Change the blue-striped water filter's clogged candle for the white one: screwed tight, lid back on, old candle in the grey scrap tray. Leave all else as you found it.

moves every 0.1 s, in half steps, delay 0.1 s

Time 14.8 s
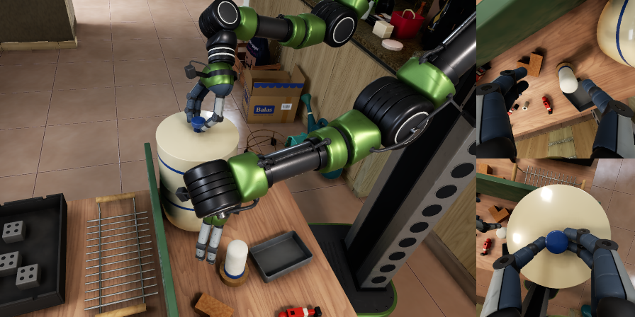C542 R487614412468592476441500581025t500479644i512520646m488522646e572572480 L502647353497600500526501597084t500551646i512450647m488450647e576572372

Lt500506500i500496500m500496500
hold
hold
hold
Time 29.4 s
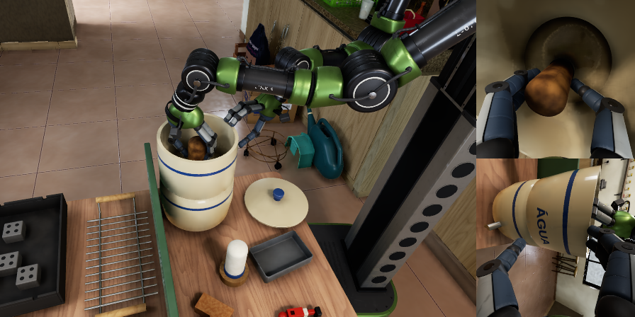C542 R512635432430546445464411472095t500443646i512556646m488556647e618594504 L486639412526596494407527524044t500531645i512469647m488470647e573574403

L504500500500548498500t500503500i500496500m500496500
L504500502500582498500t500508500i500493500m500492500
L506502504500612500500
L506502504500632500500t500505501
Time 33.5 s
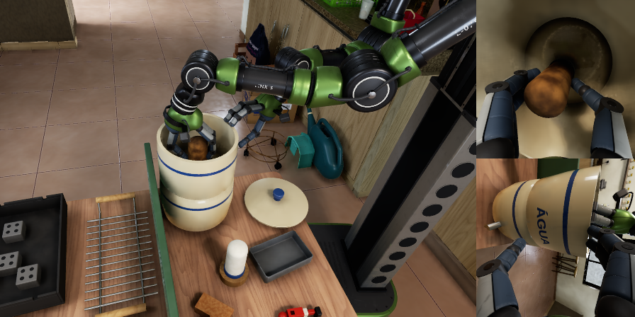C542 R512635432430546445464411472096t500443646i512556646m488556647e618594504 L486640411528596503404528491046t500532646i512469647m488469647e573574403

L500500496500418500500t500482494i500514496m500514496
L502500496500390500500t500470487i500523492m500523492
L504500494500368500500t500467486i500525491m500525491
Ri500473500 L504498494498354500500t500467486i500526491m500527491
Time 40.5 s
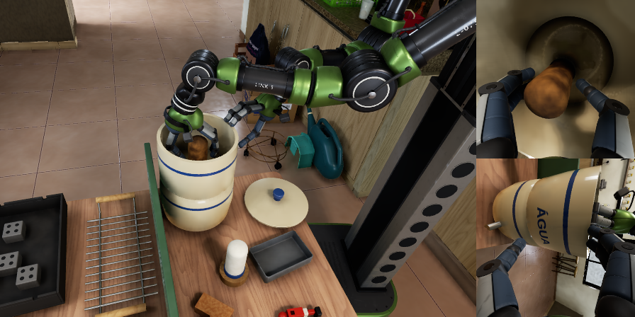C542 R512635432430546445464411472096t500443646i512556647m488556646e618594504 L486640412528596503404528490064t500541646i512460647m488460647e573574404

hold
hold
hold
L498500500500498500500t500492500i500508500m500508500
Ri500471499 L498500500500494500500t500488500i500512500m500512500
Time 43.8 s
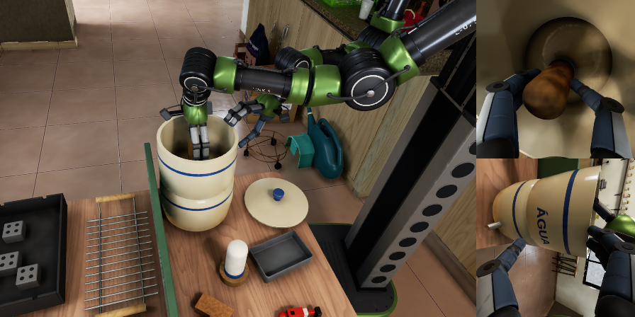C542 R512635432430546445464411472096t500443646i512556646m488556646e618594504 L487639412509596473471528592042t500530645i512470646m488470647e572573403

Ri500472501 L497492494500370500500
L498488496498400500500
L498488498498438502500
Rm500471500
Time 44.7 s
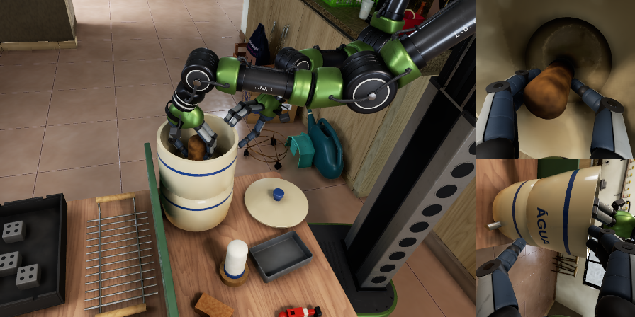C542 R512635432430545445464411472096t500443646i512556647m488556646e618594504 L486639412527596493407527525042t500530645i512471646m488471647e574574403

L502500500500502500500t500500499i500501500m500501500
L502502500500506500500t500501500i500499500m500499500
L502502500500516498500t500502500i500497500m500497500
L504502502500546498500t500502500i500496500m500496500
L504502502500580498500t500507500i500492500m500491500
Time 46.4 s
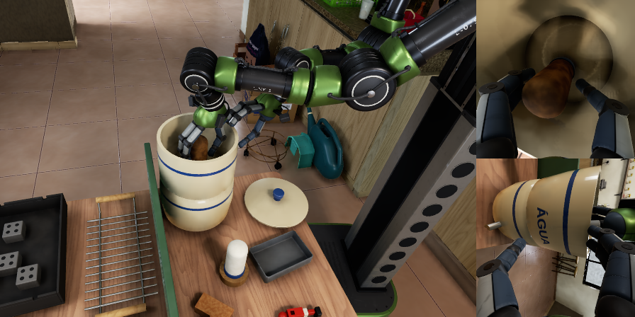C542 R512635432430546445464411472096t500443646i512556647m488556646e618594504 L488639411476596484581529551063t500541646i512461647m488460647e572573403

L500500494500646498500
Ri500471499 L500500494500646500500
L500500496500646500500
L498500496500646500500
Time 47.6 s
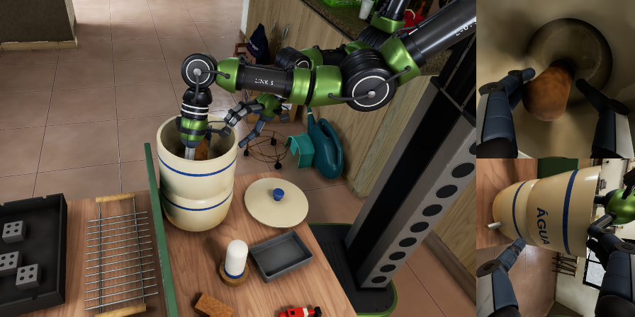C542 R512635432430546445464411472096t500443646i512556646m488556646e618594504 L487640411509596527468528410063t500541646i512461647m488460647e573573404

L496500504500646502500
L496500504500642502500
L496502502500624502500
L496502502500598502500
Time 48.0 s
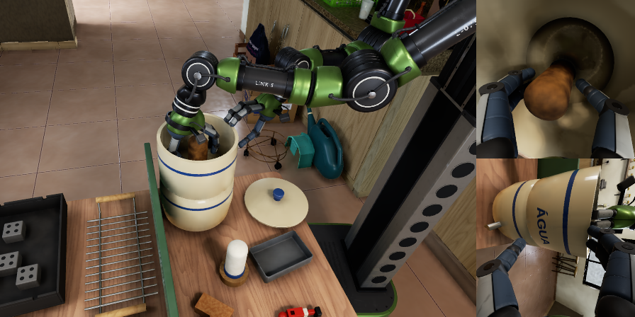C542 R512635432430546445464411472096t500443646i512556646m488556646e618594504 L487639411525596514416528453063t500541646i512461647m488460647e573574404

L498502500500560502500
hold
L500500500500510500500
hold
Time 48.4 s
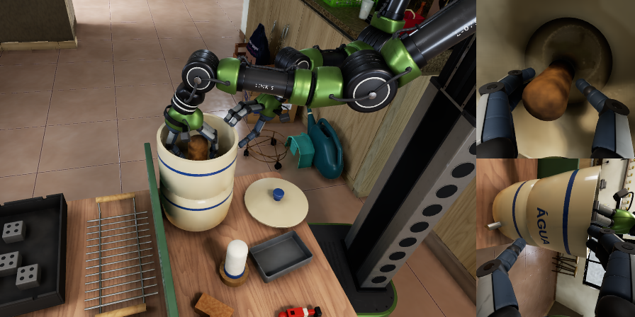C542 R512635432430546445464411472096t500443646i512556646m488556646e618594504 L486640411527596502404527494063t500541646i512461647m488460647e573574403

hold
hold
L500500500500498500500t500492500i500508500m500508500
L498500500500494500500t500488500i500512500m500512500
L498500500500480500500t500488500i500512500m500512500
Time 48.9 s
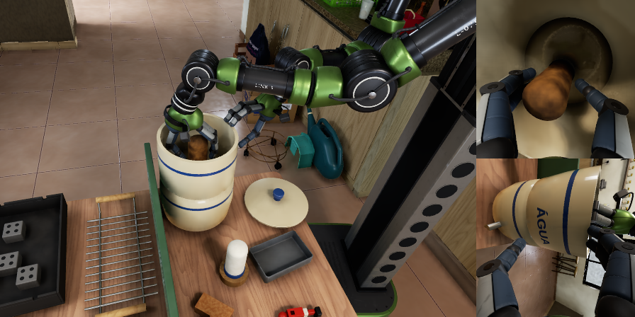C542 R512635432430546445464411472096t500443646i512556646m488556646e618594504 L486640411528596502404528494057t500537646i512464647m488463647e573574403

L498500498500464500500t500488500i500512500m500513500
Ri500472500 L500500496500434500500t500494499i500505499m500504499
L502500496500404500500t500482494i500514496m500514496
L502502494500376500500t500470487i500523492m500523492
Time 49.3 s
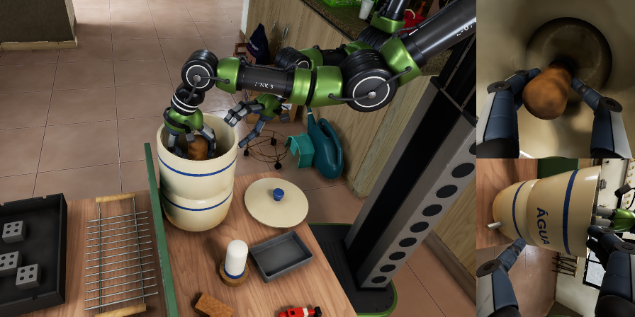C542 R512635432430546445464411472096t500443646i512556646m488556646e618594504 L486639411527596507406528478045t500532647i512470648m488469648e573574403

L504500494500360500500t500467485i500525491m500525491
L506500495500350500500t500466486i500527491m500526491
L506498497500346500500
L508498499500344498500m500526491
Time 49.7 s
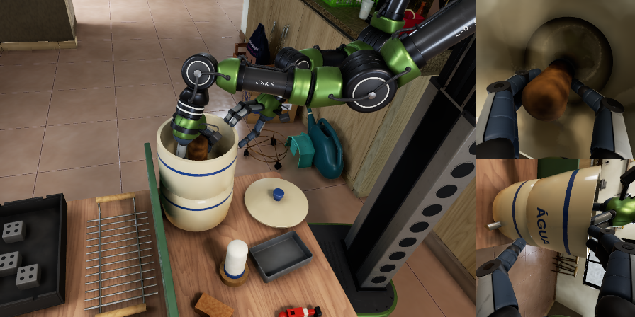C542 R512635432430545445464411472096t500443646i512556646m488556646e618594504 L487640411512596525454528416042t500530645i512471647m488471647e573574404

L508498499500344498500
L508498501500346498500
L506498502500346498500
L506498504500346498500
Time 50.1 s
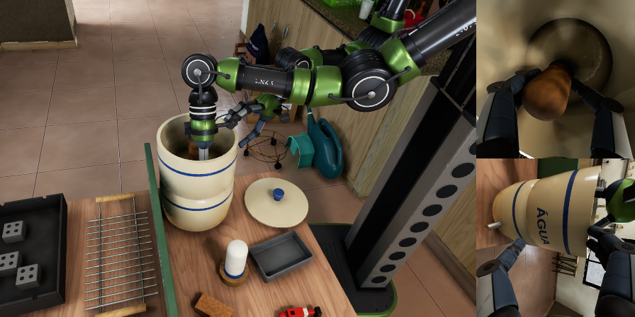C542 R512635432430546445464411472096t500443646i512556646m488556646e618594504 L488640411489596526536528411042t500530645i512471647m488471647e573574404

L504498504500344498500
L503498506500344498500
L502498506500344498500
L500498506500346498500
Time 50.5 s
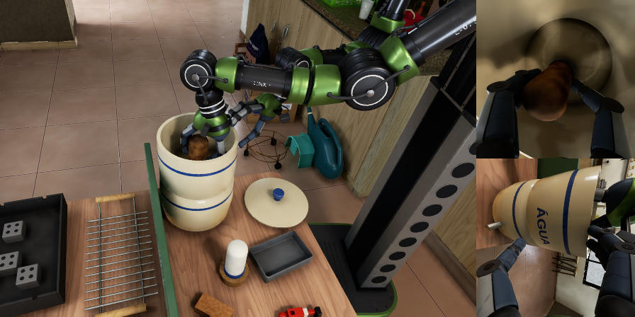C542 R512635432430546445464411472096t500443646i512556646m488556646e618594504 L488640412473596508591528471042t500530645i512471647m488471647e572573404

L500498506500346498500
L498498506500346498500
L498500506500344500500
L496500504502344500500
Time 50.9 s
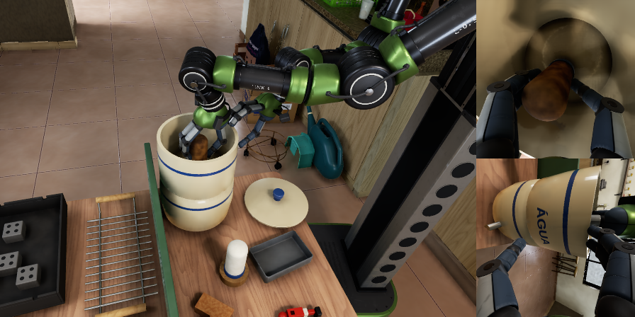C542 R512635432430546445464411472096t500443646i512556646m488556646e618594504 L488639412477596484582528551042t500530645i512471647m488471647e572572404

L496500504502344500500
L494498502502344500500
L494498502502344500500
L494498500500344500500
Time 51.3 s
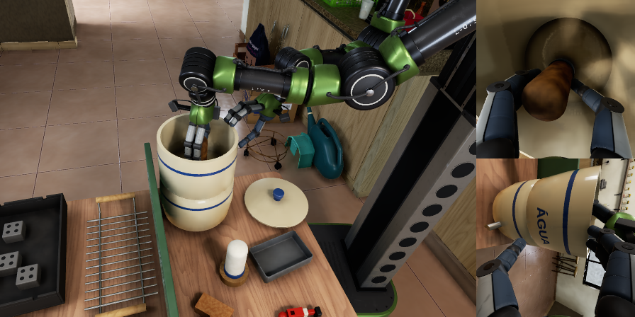C542 R512635432430546445464411472096t500443646i512556646m488556646e618594504 L487639412497596472513528595042t500530645i512471647m488471647e572573403

L494498498500346500500
Ri500472501 L494496498500346500500
L494496496500350502500
L496492496500370502500
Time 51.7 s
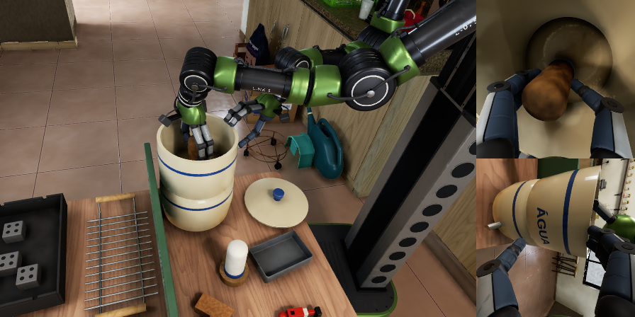C542 R512635432430546445464411472096t500443646i512556646m488556646e618594504 L487639412517596477443528577042t500530645i512471647m488471647e572573403

L496490498500398502500
L498492500500438502500
Ri500472500
L500498500500490500500
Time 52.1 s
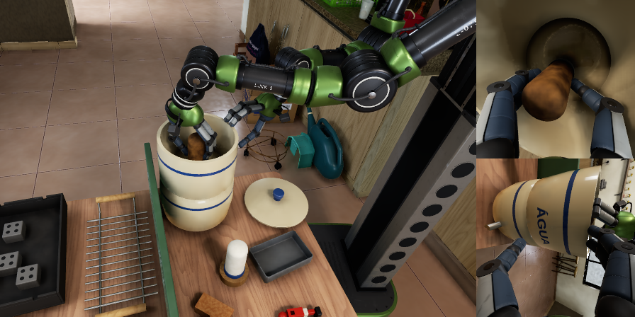C542 R512635432430546445464411472096t500443646i512556647m488556646e618594504 L486638412526596493408527527042t500530645i512471647m488471647e573574403

hold
Rm500471501
hold
L500488500
Rm500471500 L500474500
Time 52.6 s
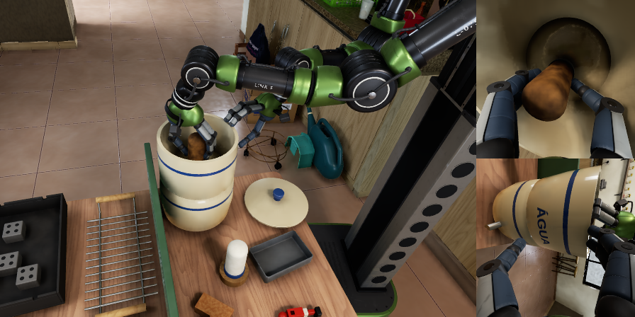C542 R512635432430546445464411472096t500443646i512556647m488556647e618594504 L486638412527596493407527524042t500530645i512471647m488471647e573574403

L500450500500502500500
L500424500500506500500
L500392500500510500500
L498364500500514500500
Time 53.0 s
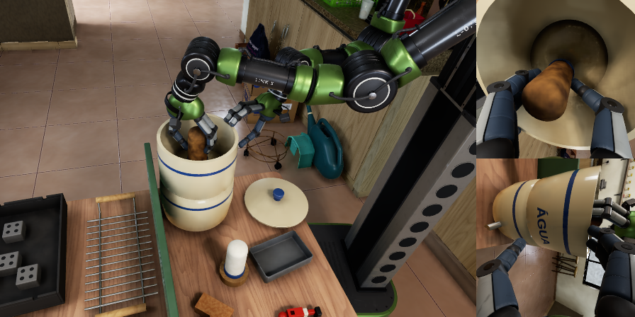C542 R512635432430546445464411472096t500443646i512556647m488556647e618594504 L486632412526596493407527525042t500530645i512471647m488471647e574574403

L501350486498520504500
L507352464493528513500
L522382428488536529500
Ri500471500 L537428387482544545500
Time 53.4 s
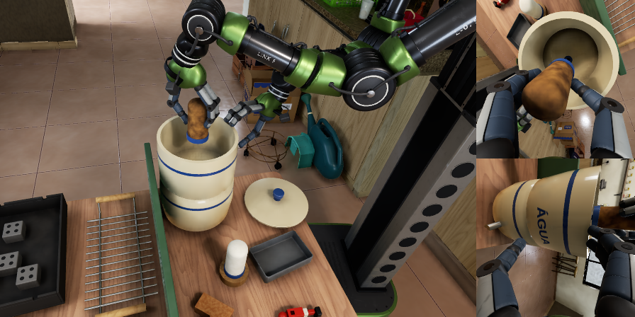C542 R512635432430546445464411472096t500443646i512556647m488556647e618594504 L486609410523597489410525534042t500530645i512471647m488471647e572573403

Ri500471499 L556480360477546554500
Rm500471499 L572518353475546560500
L587550369475542558500
L601576396475538554500
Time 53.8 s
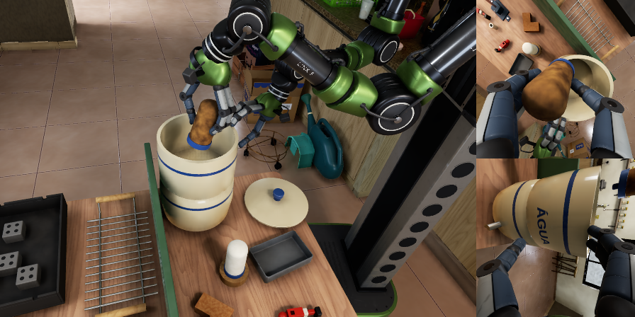C542 R512635432430545445464411472096t500443646i512556647m488556647e618594504 L492601393496597478415508552042t500530645i512471647m488471647e590585397

L610600427478532546500
L616614457479526538500
L618622480479518530500
Ri500473500 L619624494478512524500
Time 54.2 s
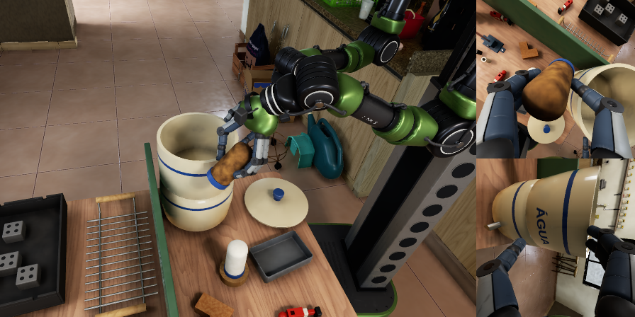C542 R512635432430545445464411472095t500443646i512555646m488555647e618594504 L508613376462588470428493569042t500530645i512471647m488471647e625594397

L620626500478506518500
Rm500473500 L618628502477500514500
L613632497477496512500
L603636490477492510500
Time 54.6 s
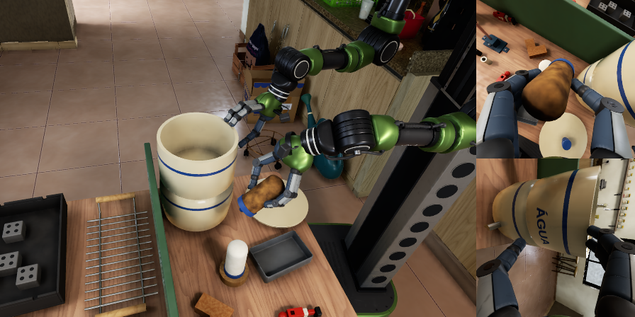C542 R512635432430546445464411472095t500443646i512555647m488555647e618594504 L529636375448577462434492575042t500530645i512471647m488471647e653591403

Ri500474500 L586634481479490506500
L562628477484490505500
L538608479488492501500
Rm500474500 L519582486
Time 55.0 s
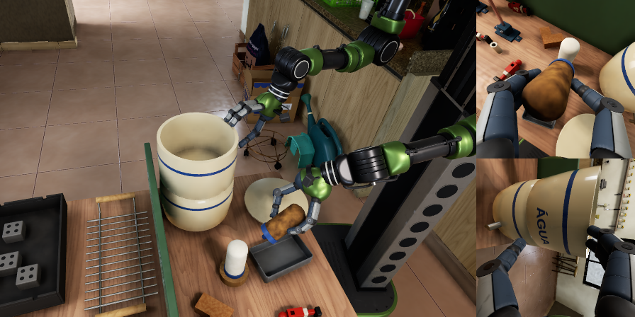C542 R512635432430546445464411472095t500443646i512555647m488555647e618594504 L544658373446569451431498572042t500530645i512471647m488471647e664588406

L507552493496496500500t500468487i500528490
hold
hold
Ri500475500 L498502500
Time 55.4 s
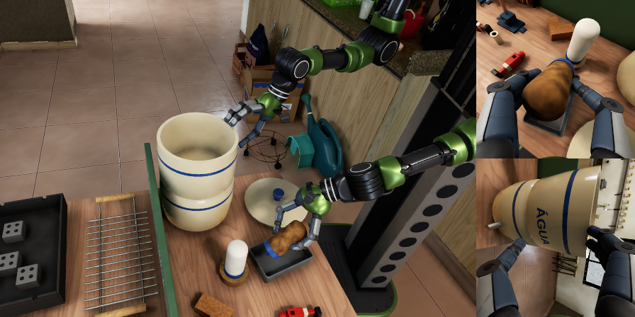C542 R512635432430546445464411472095t500443646i512555646m488555647e618594504 L547669371448567448429500571042t500530645i512471647m488471647e661589405

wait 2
Rm500474500
hold
L496502500
L496502502
hold
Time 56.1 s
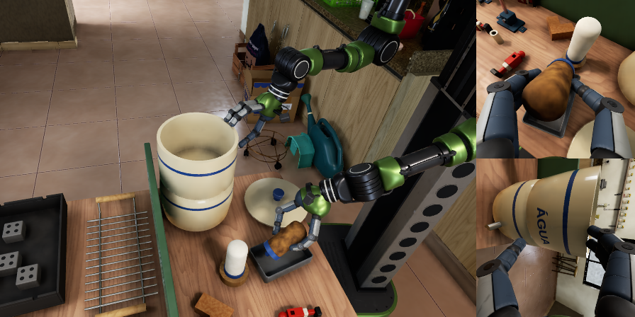C542 R512635432430546445464411472095t500443646i512556646m488556646e618594504 L547669371448567447429500570042t500530645i512471647m488471647e661589405

Rm500474500
hold
hold
L496514500500502500500t500473491i500523492m500522493
Rm500475500 L496528500t500479494i500518494m500517495
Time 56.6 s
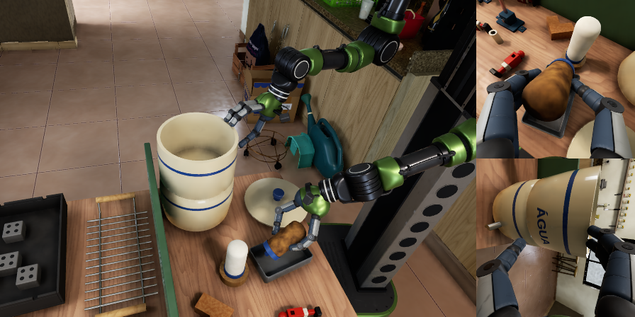C542 R512635432430546445464411472095t500443646i512556646m488556646e618594504 L547669371448567447429500571042t500530645i512471646m488471647e661589405

L496544500t500486497i500513496m500512497
L496552500500502500500t500489499i500511498m500509498
L498556500500502498500t500491499i500509498m500508498
L500554502t500491499i500507499m500506499
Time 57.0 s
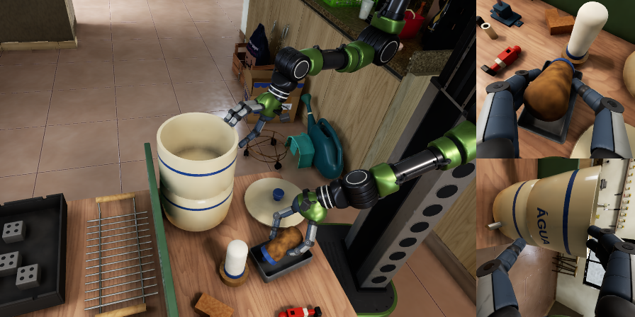C542 R512635432430546445464411472096t500443646i512556646m488556646e618594504 L546676371447567448430500571044t500532646i512471646m488471647e658590404

Ri500475501 L504542504507500493500t500492499i500506499m500505499
L505530508511500489500i500505499m500504499
Rm500474501 L505516508515500485500t500493498i500504499m500503499
L505514506518500481500
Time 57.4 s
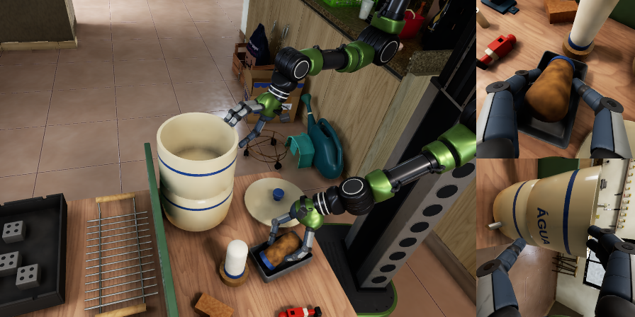C542 R513635432430546445464411472096t500443646i512557646m488556646e618594504 L547682372449571451430500572044t500532646i512471646m488470647e654591404

L504512504518500481500t500494499
L502512500516500481500i500503500
R506528504507500493500 L502512500513500483500
L500512500513500485500t500495499
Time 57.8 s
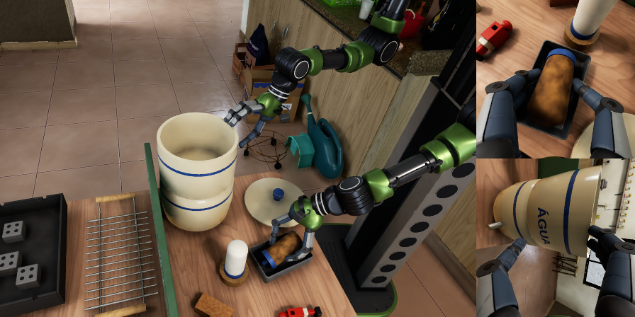C542 R513635432430546445464411472097t500443646i512557646m488557646e618594504 L548684373456579458430500572045t500532646i512471646m488469647e653592404

Ri500473500 L498510500511500487500
Rm500472500 L498510500511500487500
L498510500511500487500
L498510500511500489500
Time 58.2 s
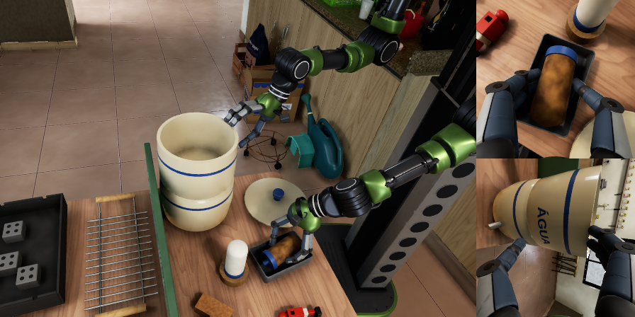C542 R513635432430546445464411472097t500443646i512557646m488557646e618594504 L548686373462585463430500572045t500532646i512471646m488469647e650592404

L498508498509500489500
Ri500472500 L498508498509500491500
hold
Rm500472500
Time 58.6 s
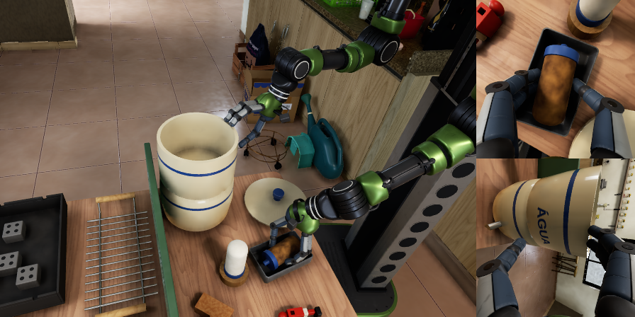C542 R513635432430546445464411472096t500443646i512557646m488557646e618594504 L548687373467589468430500572045t500532646i512470646m488469647e648593404

hold
hold
Lt500497500i500501500m500502500
L500498500t500499500i500501500m500499500
Rm500471500 L500492500t500502500i500498500m500498500
